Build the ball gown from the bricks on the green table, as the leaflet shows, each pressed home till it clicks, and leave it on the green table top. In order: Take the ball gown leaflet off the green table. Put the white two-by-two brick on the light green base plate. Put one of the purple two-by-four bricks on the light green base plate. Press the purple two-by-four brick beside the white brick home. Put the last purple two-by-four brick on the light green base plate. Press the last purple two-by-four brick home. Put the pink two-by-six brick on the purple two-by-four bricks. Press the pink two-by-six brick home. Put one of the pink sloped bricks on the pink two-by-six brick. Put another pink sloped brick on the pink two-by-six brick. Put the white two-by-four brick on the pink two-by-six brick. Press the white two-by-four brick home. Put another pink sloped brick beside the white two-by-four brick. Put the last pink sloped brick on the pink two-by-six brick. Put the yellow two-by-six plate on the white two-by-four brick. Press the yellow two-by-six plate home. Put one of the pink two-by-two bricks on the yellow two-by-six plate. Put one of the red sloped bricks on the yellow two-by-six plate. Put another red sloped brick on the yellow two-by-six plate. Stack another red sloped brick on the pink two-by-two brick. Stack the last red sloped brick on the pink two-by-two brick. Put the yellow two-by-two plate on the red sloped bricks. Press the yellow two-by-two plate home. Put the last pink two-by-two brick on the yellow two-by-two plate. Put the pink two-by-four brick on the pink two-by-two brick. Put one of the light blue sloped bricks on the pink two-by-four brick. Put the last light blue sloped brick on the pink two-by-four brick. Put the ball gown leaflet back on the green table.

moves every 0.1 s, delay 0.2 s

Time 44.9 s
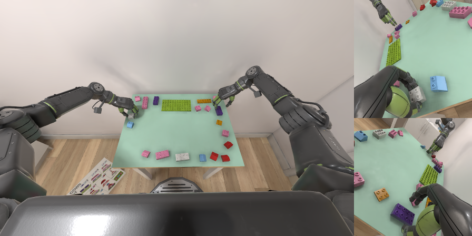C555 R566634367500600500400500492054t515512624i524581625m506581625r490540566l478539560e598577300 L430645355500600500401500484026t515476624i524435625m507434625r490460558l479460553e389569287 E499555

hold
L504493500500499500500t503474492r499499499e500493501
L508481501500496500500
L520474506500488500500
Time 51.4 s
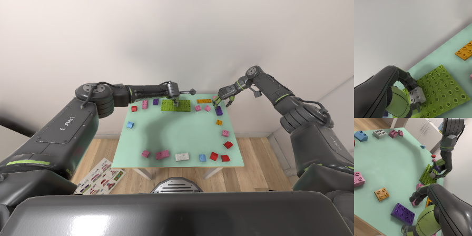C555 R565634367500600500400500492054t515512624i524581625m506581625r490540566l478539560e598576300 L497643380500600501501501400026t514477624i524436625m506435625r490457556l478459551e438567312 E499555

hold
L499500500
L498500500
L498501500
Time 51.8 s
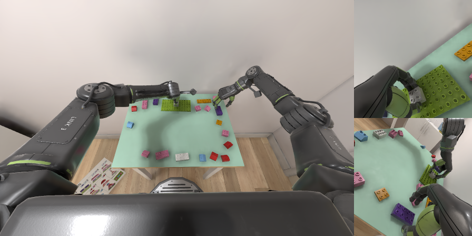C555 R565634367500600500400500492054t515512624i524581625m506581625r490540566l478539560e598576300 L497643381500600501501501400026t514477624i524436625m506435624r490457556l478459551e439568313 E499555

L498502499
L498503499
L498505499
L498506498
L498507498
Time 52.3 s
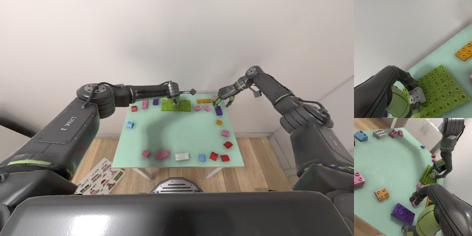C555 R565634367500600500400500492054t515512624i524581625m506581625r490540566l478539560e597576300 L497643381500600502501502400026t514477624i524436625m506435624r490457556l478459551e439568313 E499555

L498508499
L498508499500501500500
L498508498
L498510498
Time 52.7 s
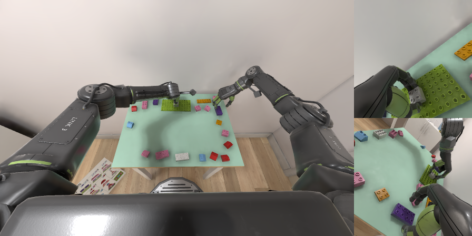C555 R565634367500600500400500492054t515512624i524581625m506581625r490540566l478539560e597576301 L497644381500600502501502400026t514477624i524437625m506436624r490457556l478459551e439569313 E499555

L498511498
L499500500500500500500
L499500499
L499501499500500500500
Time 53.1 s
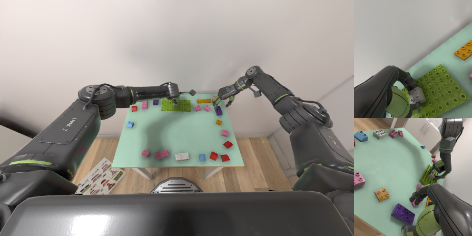C555 R565634368500600500400500492054t515512624i524581625m506581625r490540566l478539560e597576301 L497644382500600502501502400026t514477624i524436625m506436624r490457556l478459551e439569313 E499555

hold
hold
hold
L498500497
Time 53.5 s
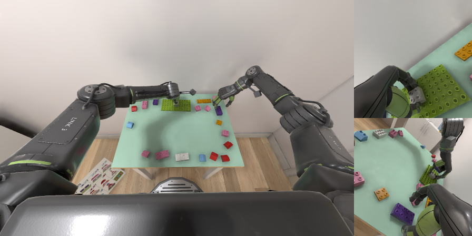C555 R565634367500600500400500492054t515512624i524581625m506581625r490540566l478539560e597576300 L497644381500600502501502400026t514477624i524436625m506435624r490457556l478459551e439569312 E499555

hold
hold
hold
Lt502486497i499506498m500506498
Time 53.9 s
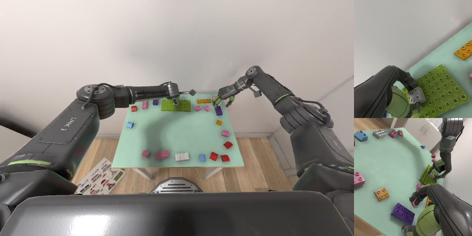C555 R565634367500600500400500492054t515512624i524581625m506581625r490540566l478539560e597576300 L497644380500600502501502400027t514477624i524436625m506435625r490457556l478459551e438568312 E499555

L499499499t500501500i500501500m500501500
Lt500502500i500498500m500498500
L499499499t500504500i500496500m500496500
Lt500508500i500487500m500489500r500501502l500501502
L498496499500499500500t501508500i500488500m500489501r500504503l501503503
L496485500500496499500t501503500m500493500r500501505l500502505
L492474501500491498500t501499500r500501503l500501503
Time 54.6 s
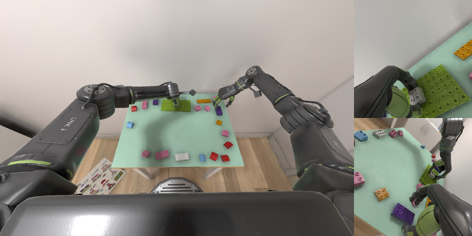C555 R565634367500600500400500492054t515512624i524581625m506581625r490540566l478539560e598576300 L497644380500600502501502400041t514483624i524428626m506428625r490458557l478459552e438568312 E499555

L483476502501481495500r500499505l500500502
L475483504501471493500l501500502e493495500
L471491505502466492500r500499503e497499500
L471495505503464492500r500500502e499504499
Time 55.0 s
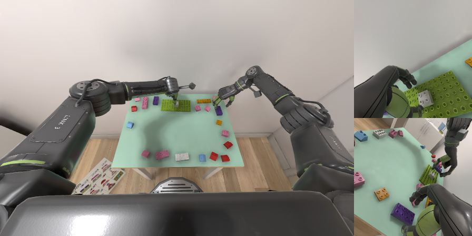C555 R565634367500600500400500492054t515512624i524581625m506581625r490540566l478539560e598576300 L492635381505600503523502403047t515484624i524422625m506423625r490459562l478461556e434565313 E499555

L472499504504464493500l500500502e503507499
L473499504505465493500e504507499
L473498504506465494500r500501501e506507499
L472499504507465495500l500500501e509506500
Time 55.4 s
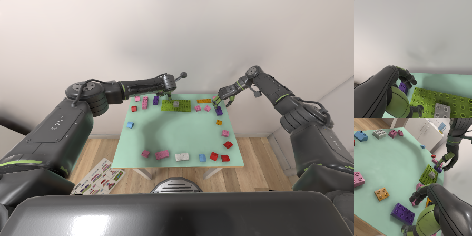C555 R565634367500600500400500492054t515512624i524581625m506581625r490540566l478539560e598576300 L479633385513598516574501433046t515484624i524422625m506423625r490459565l479461559e434567312 E499555

L474500504508465497500r500501501
L476502504508467498500
L481506502506474498500
L486509501504482499500
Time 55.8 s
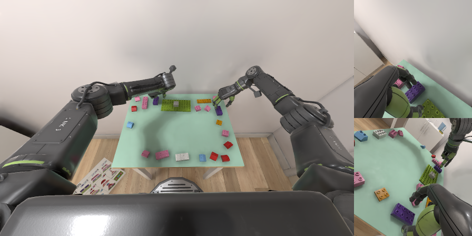C555 R566634367500600500400500492054t515512624i524581625m506581625r490540566l478539560e598576300 L468633387508595531597501474046t515484624i524422625m506423625r490460566l478461559e439570312 E499555

L493506500502491500500
L498501499
hold
hold
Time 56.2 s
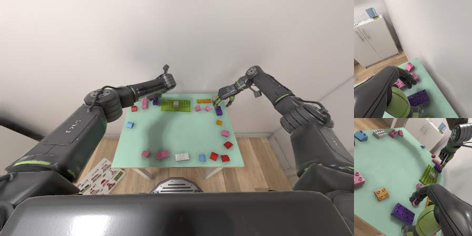C555 R565634367500600500400500492054t515512624i524581625m506581625r490540566l478539560e598576300 L463636388501593537600500497046t515484624i524422625m506423625r490460566l478461560e443572311 E499555

hold
hold
L498499499
hold
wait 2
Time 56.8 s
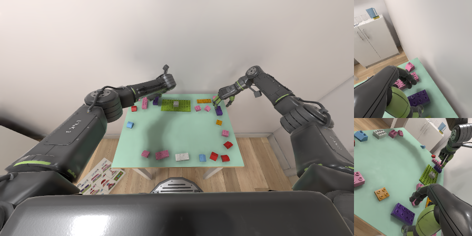C555 R565634367500600500400500492054t515512624i524581625m506581625r490540566l478539560e598576300 L463636388501593537600500496046t515484624i524422625m506423625r490460566l478461560e442572311 E499555

L499508497
L499517496501500499500
L499520497
L499516499
L500509498
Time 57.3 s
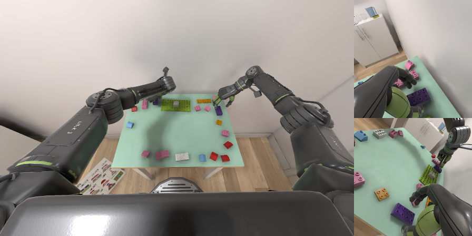C555 R565634367500600500400500492054t515512624i524581625m506581625r490540566l478539560e598576300 L463642388502593538600500496046t515484624i524422625m506423625r490460566l478461560e443576310 E499555

L500502498
hold
hold
hold
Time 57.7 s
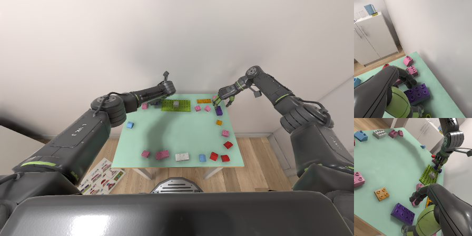C555 R565634367500600500400500492054t515512624i524581625m506581625r490540566l478539560e598576300 L463645387502593538600500496046t515484624i524422625m506423625r490460566l478461560e444577310 E499555

L499499499t500495500i500505500m500504501
hold
Lt500495500i500505500m500504500
Lt500496500i500505500m500505500
Lt500496500i500505500m500505500
Lt500496500i500505500m500505500
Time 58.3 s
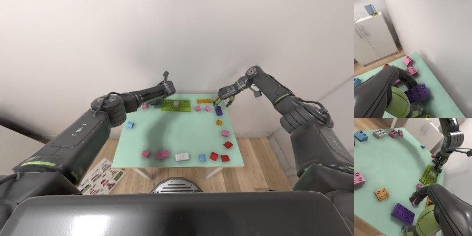C555 R565634367500600500400500492054t515512624i524581625m506581625r490540566l478539560e598576300 L463645388502593538600500496037t515479624i524427625m506427625r490460566l478461560e445577310 E499555

Lt500496500i500505500m500505500
Lt500501500i500505500m500505500
Lt500495499i500502499m500502499
Lt501484496i499506498m500505497r500500498l501499498
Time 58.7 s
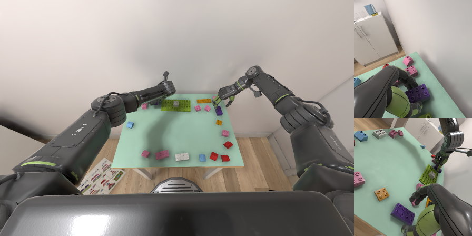C555 R565634367500600500400500492054t515512624i524581625m506581625r490540566l478539560e598576300 L463645388502593538600500496029t515477625i524433626m506432626r490460566l478461560e445577310 E499555

Lt502474492i498509497m500509496r500500497
Lt502474492i498511497m500511496l501500497
Li498513496m500512496r500500497l501500497
Lt501483496i499510498m500509497r500500497
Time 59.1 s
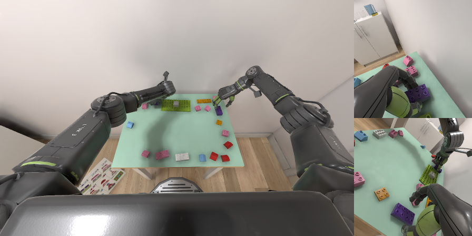C555 R565634367500600500400500492054t515512624i524581625m506581625r490540566l478539560e598576300 L463645387502593538600500496026t515474624i523433625m506433625r490460564l479460558e445577310 E499555

Li499509498r500500497l500500498
Lr500500497l500500498
Lt502482495m499508497l500500498
Lr500499497l500499498
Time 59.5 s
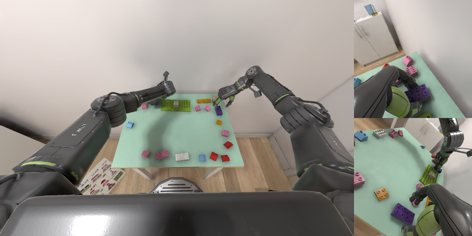C555 R565634367500600500400500492054t515512624i524581625m506581625r490540566l478539560e598576300 L463645387502593538600500496027t515475624i523434625m507433625r491460561l479461555e445577310 E499555

hold
hold
Lr499499499l500499499
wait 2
L500485498500504500500r500499499l500499499
L502473497500509500500e479484504
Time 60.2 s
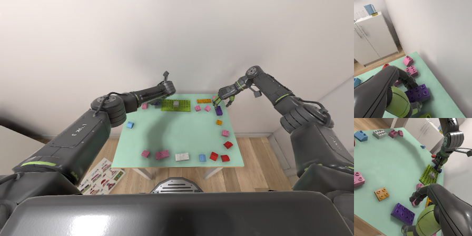C555 R565634367500600500400500492054t515512624i524581625m506581625r490540566l478539560e598576300 L463645388502593538600500496027t515475624i523433625m506433625r490459557l478459552e444577310 E499555

L506476497501520500500t502481495i499510497m500509497r500499499e470483503
L510487495501531501500t502482495i499509497m500508497r500499499e464488499
L512494493501536501500t502481495m500509497e464492496
L513497493501537500500t502482495m500508497e465493493
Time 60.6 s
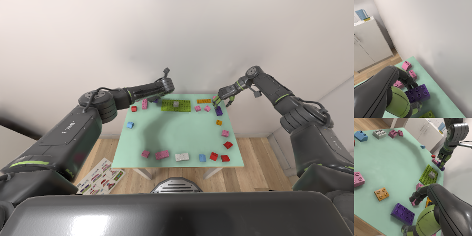C555 R565635367500600500400500492054t515512624i524581625m506581625r490540566l478539560e598576300 L466637387510592537597500474027t515475624i523434625m506433625r490458556l478458551e431571311 E499555

L513499494501537499500t502481495m499509497e470494493
L514499495501537499500t502479493i499511497m499510496e474493493
L514498495501537499500t502476493i499512497m499511496
L513498495501537499500t502475492m500512496
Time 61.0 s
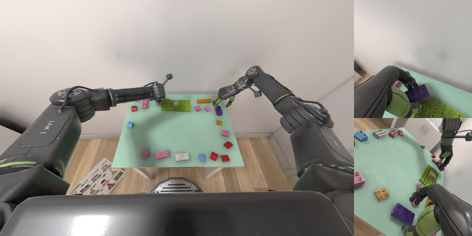C555 R566634367500600500400500492054t515512624i524581625m506581625r490540566l478539560e598576300 L473637384527592527568501426027t515475624i524433625m506433625r490457556l478458551e418568307 E499555

L513499495501536499500i498513496e488490497
L514501496501535499500
L511506498501526499500
L507510499501517499500
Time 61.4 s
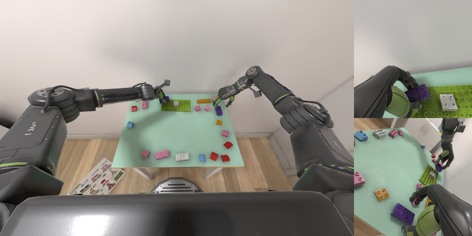C555 R566634367500600500400500492054t515512624i524581625m506581625r490540566l478539560e598576300 L480637381538592508518502402026t515474624i524434625m506433625r490457556l478458551e412563306 E499555

L503508499501509500500t502478494i499511497m499510496
Lt502483495i499509498m499508497
hold
L499499498m500508497
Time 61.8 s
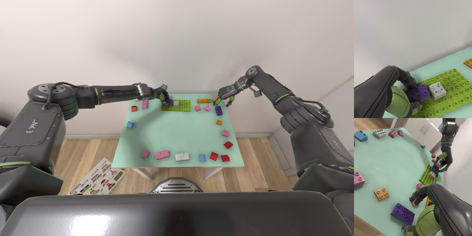C555 R566634367500600500400500492054t515512624i524581625m506581625r490540566l478539560e598576300 L482640380539592501495503400026t515475624i524434625m506433625r490457556l478458551e414563307 E499555

hold
L501501498499500500500
L503502497
L504502496499500501500
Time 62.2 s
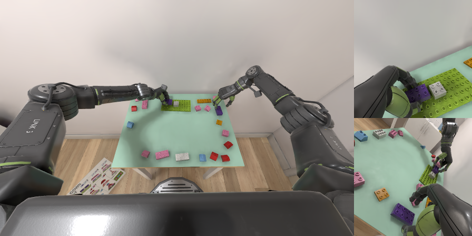C555 R566634367500600500400500492054t515512624i524581625m506581625r490540566l478539560e598576300 L482640380539592501496502400027t516475624i524433625m506433625r490457556l478458551e414563307 E499555

L504502496499500502500
L503502497
L502502499
L502502500
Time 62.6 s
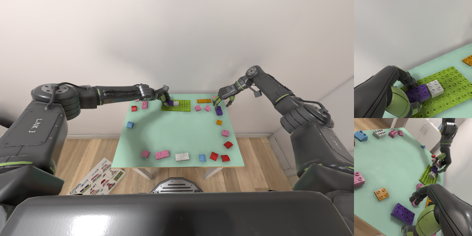C555 R566634367500600500400500492054t515512624i524581625m506581625r490540566l478539560e598576300 L484642379538593499495501400027t516475624i524433625m506433625r490457556l478458551e415564307 E499555

L501501501
L500501500
L500502500
L500504499t501481495
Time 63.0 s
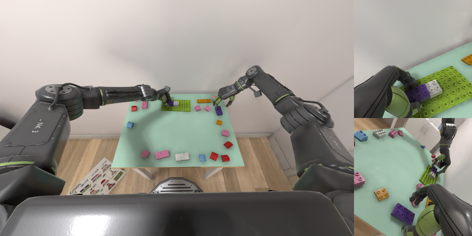C555 R566634367500600500400500492054t515512624i524581625m506581625r490540566l478539560e598576300 L485643380538593499496501400027t516475624i524433625m506433625r490457556l478458551e416565308 E499555

L500505499t501478494i499510497m500509497
L500499499t501475493i499511497m500510497
Lt501474492i499512496
Lm499511496
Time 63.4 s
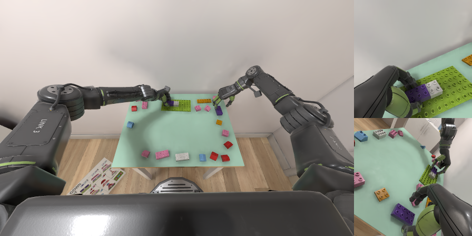C555 R566634367500600500400500492054t515512624i524581625m506581625r490540566l478539560e598576300 L485643381538593499496501400026t516475624i524434625m506434625r490457556l478458551e417565308 E499555

Li498512496
hold
hold
hold
hold
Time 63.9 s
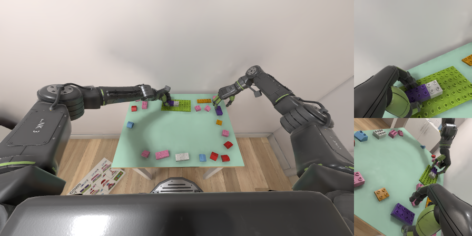C555 R566634367500600500400500492054t515512624i524581625m506581625r490540566l478539560e598576300 L485643380538593499496501400026t515475624i524434625m506433625r490457556l478458551e417565308 E499555

hold
L499498498t501487497i499506498m500506498
Lt500501500i500501500m500501500
Lt500502500i500498500m500498500
L500496499t500504500i500496500m500496500
L500488499t500505500i500493500m500492500r500501502l500501501
L500481499500500501500r500502506l501502505
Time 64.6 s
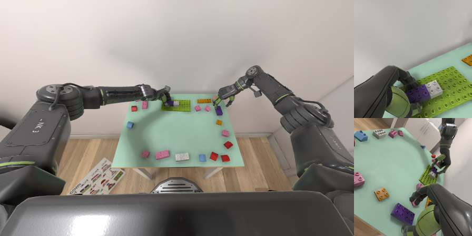C555 R566634367500600500400500492054t515512624i524581625m506581625r490540566l478539560e598576300 L485643380537593499496501400031t515478624i524431625m506431625r490457556l478458551e417565308 E499555

L501482502502500506500t500502500m500496500r500501504l500501503
L502488505504500512500r500501503l501502506
L503494507506499516500r500501505
L503498508507499518500
